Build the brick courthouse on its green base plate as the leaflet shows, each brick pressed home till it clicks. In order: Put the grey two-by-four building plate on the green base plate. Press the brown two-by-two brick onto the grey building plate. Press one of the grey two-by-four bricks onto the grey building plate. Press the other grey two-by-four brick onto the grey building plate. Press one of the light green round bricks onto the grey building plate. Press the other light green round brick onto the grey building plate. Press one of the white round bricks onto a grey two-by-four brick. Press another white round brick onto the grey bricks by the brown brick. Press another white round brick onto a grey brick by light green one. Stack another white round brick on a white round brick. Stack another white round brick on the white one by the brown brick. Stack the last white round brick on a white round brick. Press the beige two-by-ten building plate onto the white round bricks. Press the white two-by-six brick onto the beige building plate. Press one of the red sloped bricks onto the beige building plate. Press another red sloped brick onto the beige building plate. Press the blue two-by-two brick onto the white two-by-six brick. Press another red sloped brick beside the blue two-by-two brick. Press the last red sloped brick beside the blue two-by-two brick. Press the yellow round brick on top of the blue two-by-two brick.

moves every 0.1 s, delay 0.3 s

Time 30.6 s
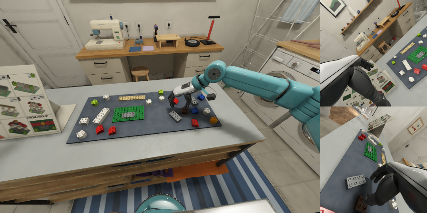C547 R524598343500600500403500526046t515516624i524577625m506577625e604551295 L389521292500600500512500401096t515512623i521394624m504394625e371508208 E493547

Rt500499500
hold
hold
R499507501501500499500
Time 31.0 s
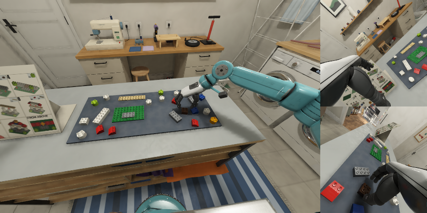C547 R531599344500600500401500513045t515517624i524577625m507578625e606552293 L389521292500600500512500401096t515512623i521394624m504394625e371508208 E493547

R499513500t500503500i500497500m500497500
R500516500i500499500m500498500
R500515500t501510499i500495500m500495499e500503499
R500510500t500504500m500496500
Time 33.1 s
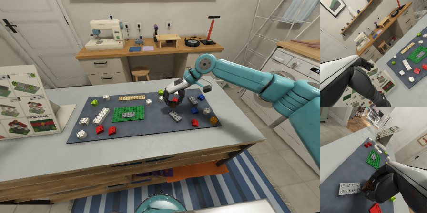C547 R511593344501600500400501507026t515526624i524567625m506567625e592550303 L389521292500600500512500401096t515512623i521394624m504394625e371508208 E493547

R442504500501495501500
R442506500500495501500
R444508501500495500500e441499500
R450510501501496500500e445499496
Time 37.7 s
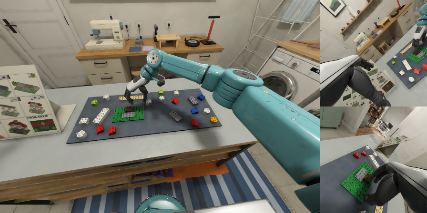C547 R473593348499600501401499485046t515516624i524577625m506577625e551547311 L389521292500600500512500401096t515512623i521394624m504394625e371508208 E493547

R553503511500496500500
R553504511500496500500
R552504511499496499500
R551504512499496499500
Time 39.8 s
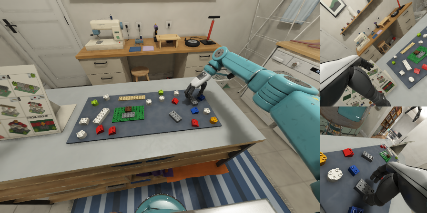C547 R546600363500600500406500466046t515516624i524577625m506577625e582549307 L389521292500600500512500401096t515512623i521394624m504394625e371508208 E493547

R500505500t500503500i500495500m500496500
Rt500502501i500496500m500496501
Ri500496500m500496500
Rt500503500i500495500m500495500
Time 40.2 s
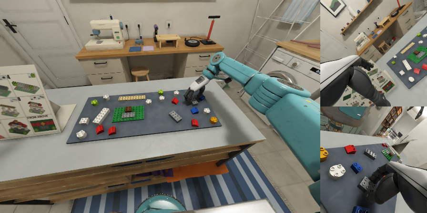C547 R546606363500600499406500466033t516525624i524573625m506573625e580552307 L389521292500600500512500401096t515512623i521394624m504394625e371508208 E493547

Rt500499500i500501500m500495500
Rt501512497i499495499m500495499
R499495500500501500500t502526492i498489497m500491496
R497487499500503500500t503535486i498484495m500486493
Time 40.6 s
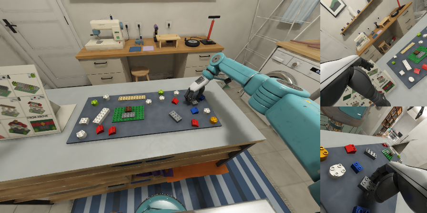C547 R546606363500600499406500466029t515525625i524569625m506569625e580552307 L389521292500600500512500401096t515512623i521394624m504394625e371508208 E493547

R487481498501509500500t503533487
R472480495501519500500i498483495m499484494e526494491
R459484491500528500500
R450489488500534500500
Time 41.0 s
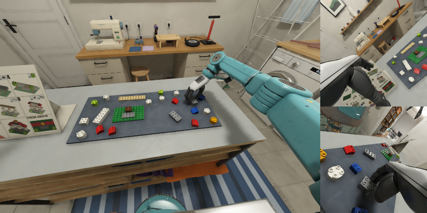C547 R546604363500600499405500468026t516528624i523568625m507568625e582551307 L389521292500600500512500401096t515512623i521394624m504394625e371508208 E493547

R445493487500537501500
R444496487500537501500
R445497487500536501500e491488506
R445499487501535501500e482489510
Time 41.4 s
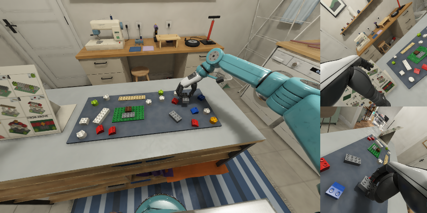C547 R533598361502600500400502497025t516528624i523568625m506568625e592549303 L389521292500600500512500401096t515512623i521394624m504394625e371508208 E493547

R446500488501535501500e471499512
R445501488500536501500
R443501489501538501500
R443503488501538501500
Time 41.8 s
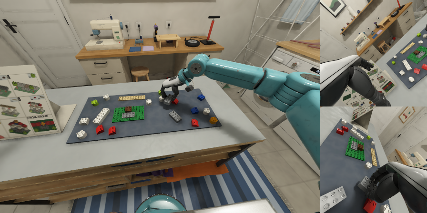C547 R508596355502600499415502553025t516528624i523568625m506568625e589545305 L389521292500600500512500401096t515512623i521394624m504394625e371508208 E493547

R446505489501536501500
R456508490501530500500
R468509493501523500500
R481512496501514500500e470505496
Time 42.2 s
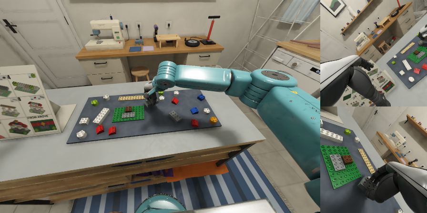C547 R485597350500600499453501588025t516528624i523568625m506568625e567547311 L389521292500600500512500401096t515512623i521394624m504394625e371508208 E493547

R491512498500507500500e484503498
R497507499
R499502500
hold
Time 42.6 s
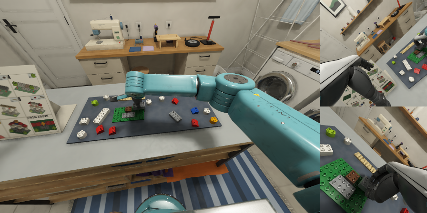C547 R470601347500600500486500599025t516528624i523568625m506568625e547550310 L389521292500600500512500401096t515512623i521394624m504394625e371508208 E493547

hold
R499501499501499500500
R497503499501498500500
R498504499
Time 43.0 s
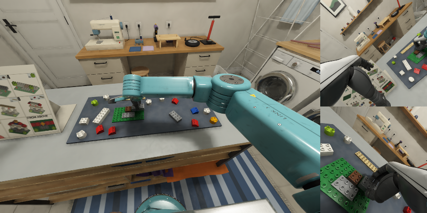C547 R469602346500600500488500599025t516528624i523568625m506568625e545550310 L389521292500600500512500401096t515512623i521394624m504394625e371508208 E493547

R499504499
R499503499
R498502499
R499501499
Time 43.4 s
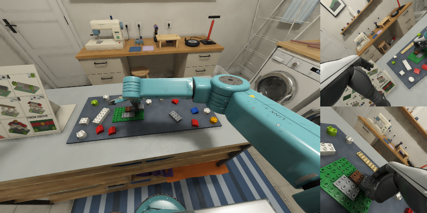C547 R469603346500600501486499599025t516528624i523568625m506568625e545550310 L389521292500600500512500401096t515512623i521394624m504394625e371508208 E493547

R501501499
hold
R501502501
hold
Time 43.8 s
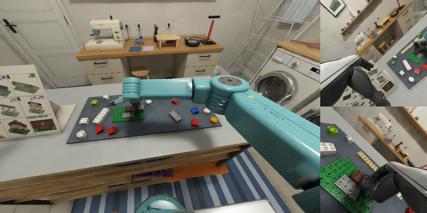C547 R468604346499600501486499599025t515528624i523568625m506568625e545551309 L389521292500600500512500401096t515512623i521394624m504394625e371508208 E493547

R500504500
R500507500
R500511499
R500515499499500499500
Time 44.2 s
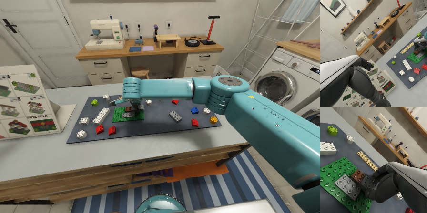C547 R468604346499600501486499599025t516528624i523568625m506568625e545551310 L389521292500600500512500401096t515512623i521394624m504394625e371508208 E493547

R501518499
R501517499
hold
hold
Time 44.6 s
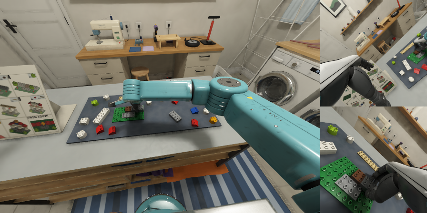C547 R468605346499600501486499599025t515528624i523568625m506568625e545552310 L389521292500600500512500401096t515512623i521394624m504394625e371508209 E493547

R501509499499500499500
R500503500500500499500t502525492i499488497m500488496
R500502500t501509498i500496499m500496499
R500502500t500499500i500501500m500501500
R500501500t500499500i500501500
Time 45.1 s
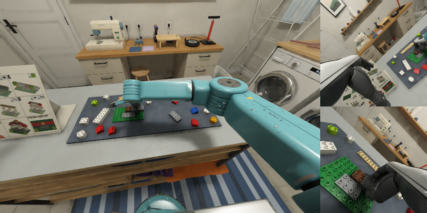C547 R468605346499600502486498599025t515528624i523568625m506568625e545552309 L389521292500600500512500401096t515512623i521394624m504394625e371508209 E493547

R500499500t500499500i500502500m500501500
R501492500t500498500i500502500m500502500
R505483499500503500500t500497500i500503500m500503500
R517479496500510500500t500490500i500508500m500508500e509487503
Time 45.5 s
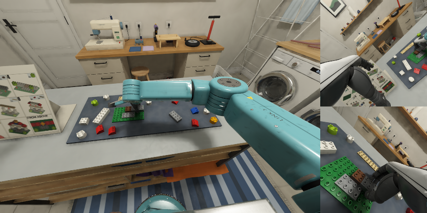C547 R468605346500600502486498599029t515525624i523570625m506570625e545552309 L389521292500600500512500401096t515512623i521394624m504394625e371508208 E493547

R530481493500518500500t500492500i500506500m500506500e515489503
R542487491500526500500i500503500e519494503
R550493488499531500500e521500502
R553498488499533500500e523498502
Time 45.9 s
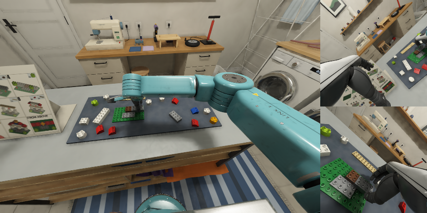C547 R473598345500600502496498600041t515520624i524576625m506575625e547549310 L389521292500600500512500401096t515512623i521394624m504394625e371508208 E493547

R554501488499533500500e522489502
R553503488499533499500e522481501
R551503488499532499500e522478500
R543505490499527499500e518480500
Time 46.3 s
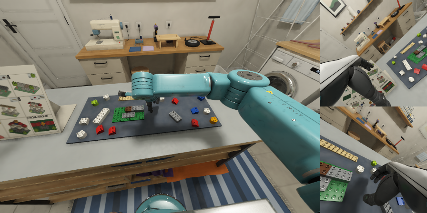C547 R493596340499600501538499592046t515516624i524577625m506577625e556547311 L389521292500600500512500401096t515512623i521394624m504394625e371508208 E493547

R534506493499521499500e514483499
R523507495499514499500e508488499
R514507496500509500500e504494499
R507505498500505500500e502499500
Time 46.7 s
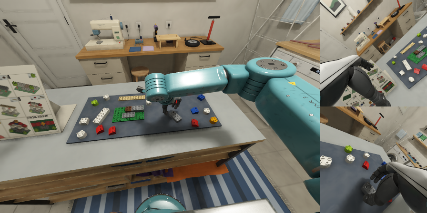C547 R513597335500600501572499570046t515516624i524577625m506577625e565540311 L389521292500600500512500401096t515512623i521394624m504394625e371508208 E493547

Re500499500
hold
hold
R500501500
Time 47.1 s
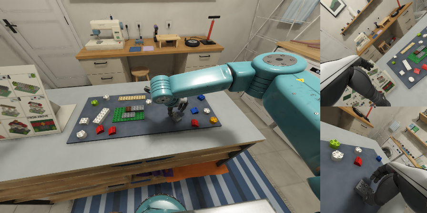C547 R518600334500600501580500561046t515516624i524577625m506577625e568537311 L389521292500600500512500401096t515512623i521394624m504394625e371508208 E493547

hold
hold
R500501500
hold
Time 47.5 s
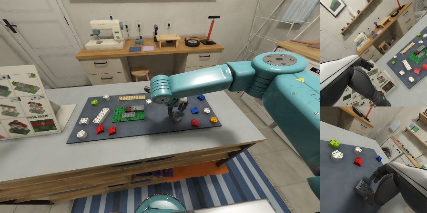C547 R518600334500600501580499561046t515516624i524577625m506577625e568537311 L389521292500600500512500401096t515512623i521394624m504394625e371508208 E493547

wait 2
R500506500499500500500
R500511499t500504500i500497500m500497500e499500500
R500514499i500499500m500498500e498498500
R500513500t501513498i500495499m500494498e495498501
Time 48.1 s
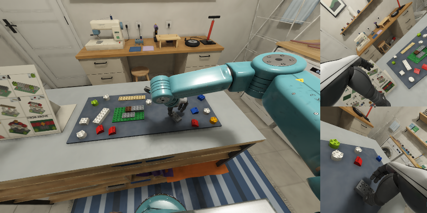C547 R518600334500600501580500561046t515516624i524577625m506577625e568537311 L389521292500600500512500401096t515512623i521394624m504394625e371508208 E493547

R500510500t500504500i500496500m500496500
R500505500t500503500i500496500m500496500
R500501500t499501501i500497501m500497501
Ri500496500m500496500
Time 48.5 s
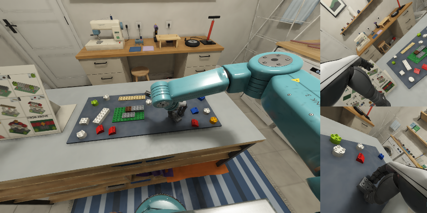C547 R518606334500600500580500561034t516524623i523574625m506573624e566537311 L389521292500600500512500401096t515512623i521394624m504394625e371508208 E493547

Rt500503500i500495500m500496500
Rt500501500i500499500m500499500
Rt501513497i499494499m500495498
Rt502525492i499488497m500489496
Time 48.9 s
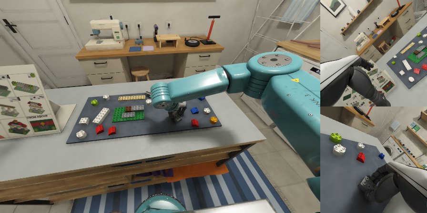C547 R518606334500600500580500561030t515525624i524570626m506569625e566537311 L389521292500600500512500401096t515512623i521394624m504394625e371508208 E493547

Rt503533487i498484495m499485494
Rt503531488
Rt504531488i498483495m499484494
hold
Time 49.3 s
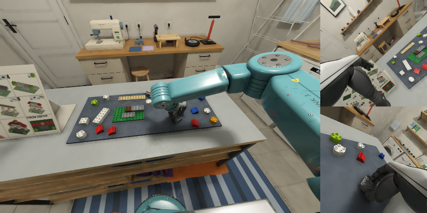C547 R518606334500600500580500561026t515527624i524569626m507569625e566537311 L389521292500600500512500401096t515512623i521394624m504394625e371508208 E493547

hold
hold
R492497500500496500500
R482493502500492500500
R472489503500489500500
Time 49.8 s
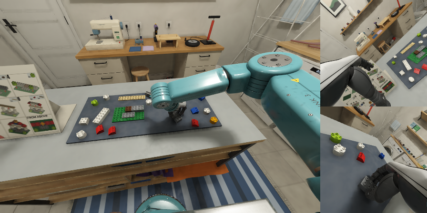C547 R518606334500600500580500561025t515528624i524568625m506568625e566537311 L389521292500600500512500401096t515512623i521394624m504394625e371508208 E493547

R465485504500486500500
R460482505500484500500
R457481505500482500500e473487498
R455481505501482500500e472485496
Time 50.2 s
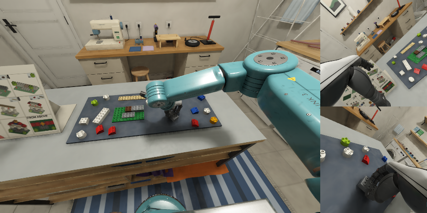C547 R511604335500600500573500568025t515528624i524568625m506568625e562536311 L389521292500600500512500401096t515512623i521394624m504394625e371508208 E493547

R455480505501482501500
R455481505500482501500
R455481505500481501500
R455482505500481500500e476504495
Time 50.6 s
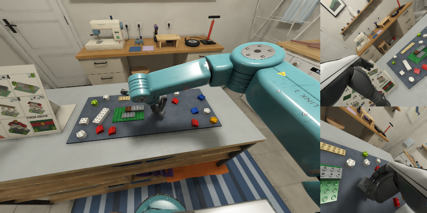C547 R494596337501600500554500584025t515528624i524568625m506568625e550531311 L389521292500600500512500401096t515512623i521394624m504394625e371508208 E493547

R455483505501482500500e476513495
R456487505500482501500e475511494
R456490505500482501500
R455494505501482501500
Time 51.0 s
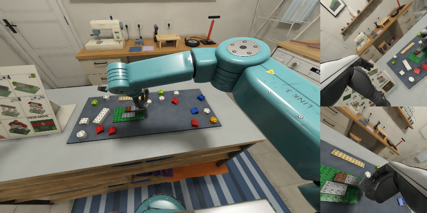C547 R475588339501600500530500595025t515528624i524568625m506568625e539530309 L389521292500600500512500401096t515512623i521394624m504394625e371508208 E493547

R456502505501482501500
R463518504501485501500e475520489
R473533503500489501500
R484537502500493501500
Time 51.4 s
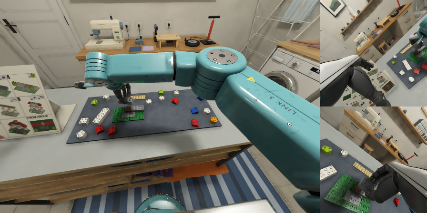C547 R456584341501600500504500600025t515528624i524568625m506568625e527532305 L389521292500600500512500401096t515512623i521394624m504394625e371508208 E493547

R494532501
R499525500e500522498
R500518500
R501511500
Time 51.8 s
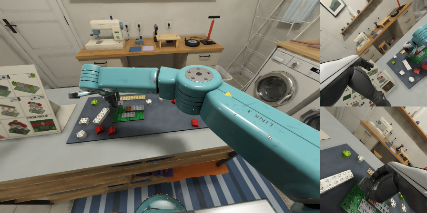C547 R444592342501600499488501599025t515528624i524568625m506568625e519541300 L389521292500600500512500401096t515512623i521394624m504394625e371508208 E493547

hold
R500500500
hold
hold
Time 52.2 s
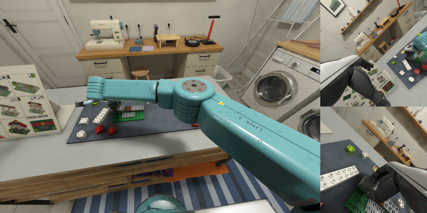C547 R443602342500600500486500599025t515528624i524568625m506568625e518547300 L389521292500600500512500401096t515512623i521394624m504394625e371508208 E493547

R500500500
hold
R502502502
R503503503501501499500
R503504503
R501504501
R500503499
